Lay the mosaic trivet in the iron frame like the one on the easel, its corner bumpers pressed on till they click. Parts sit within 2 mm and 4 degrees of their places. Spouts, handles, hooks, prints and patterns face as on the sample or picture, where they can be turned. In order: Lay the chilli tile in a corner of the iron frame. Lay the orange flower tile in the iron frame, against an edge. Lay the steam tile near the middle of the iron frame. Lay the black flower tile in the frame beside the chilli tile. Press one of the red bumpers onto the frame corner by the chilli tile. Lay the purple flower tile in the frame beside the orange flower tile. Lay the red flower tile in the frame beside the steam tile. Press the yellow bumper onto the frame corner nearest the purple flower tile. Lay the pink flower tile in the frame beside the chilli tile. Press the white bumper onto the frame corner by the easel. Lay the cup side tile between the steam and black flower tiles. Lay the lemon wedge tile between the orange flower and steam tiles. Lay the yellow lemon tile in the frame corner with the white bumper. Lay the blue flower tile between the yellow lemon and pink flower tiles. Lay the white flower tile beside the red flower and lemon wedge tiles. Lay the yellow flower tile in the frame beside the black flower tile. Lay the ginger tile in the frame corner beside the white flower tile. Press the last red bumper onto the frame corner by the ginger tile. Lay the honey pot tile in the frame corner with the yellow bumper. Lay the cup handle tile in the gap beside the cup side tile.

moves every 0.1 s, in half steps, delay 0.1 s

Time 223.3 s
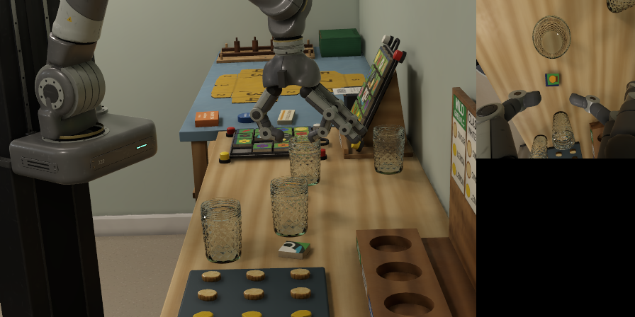C517 R523616629505600499595495470048t500463658i530625657m500534660r470625657e439497655

R491588490498492500500
R497560497
R498534500
R500514500500500498500
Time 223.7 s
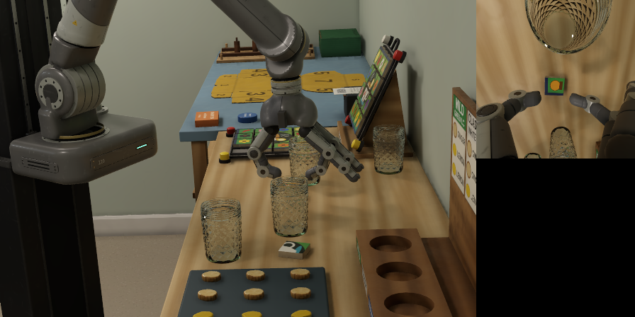C517 R522631627504600499596496473048t500463658i530625657m500534660r470625657e445500651

R500502500
hold
hold
hold
R500506500
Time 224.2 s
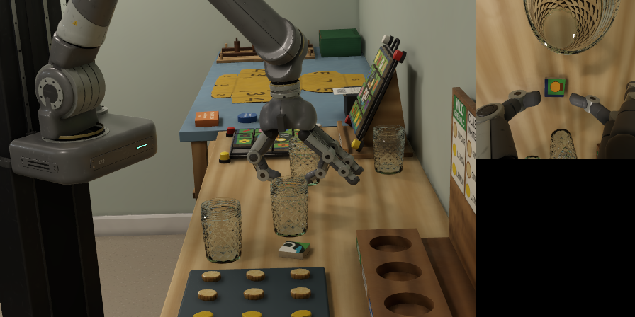C517 R522631627505600499596495474048t500463658i530625657m500534660r470625657e445500651

R500516500
R498528500
R498534500
R500528500
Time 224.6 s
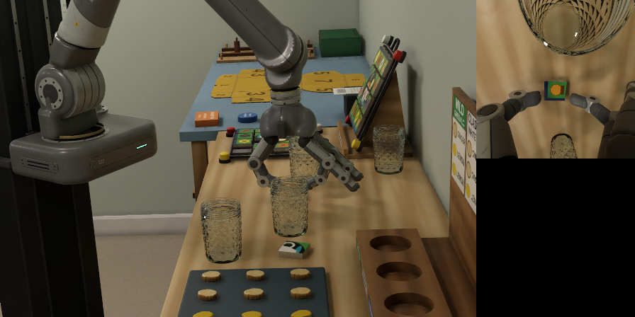C517 R522637628505600499596495474048t500463658i530625657m500534660r470625657e448502650

R500518500e509506487
R500508500
hold
hold
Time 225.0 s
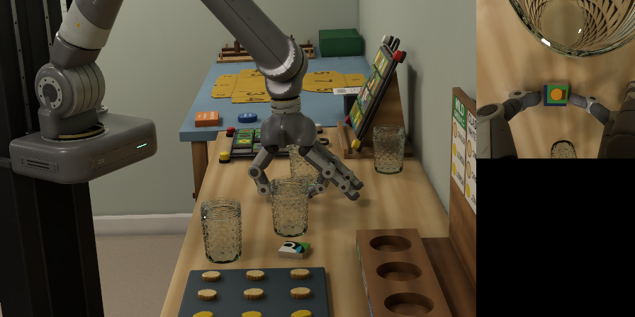C517 R522639627505600499596495474048t500463658i530625657m500534660r470625657e449503648

Rt500504500m500496500
R500500500t500505500m500495500
Rt500504500m500495500
Rt500505500m500495500
Rt500506500m500495500
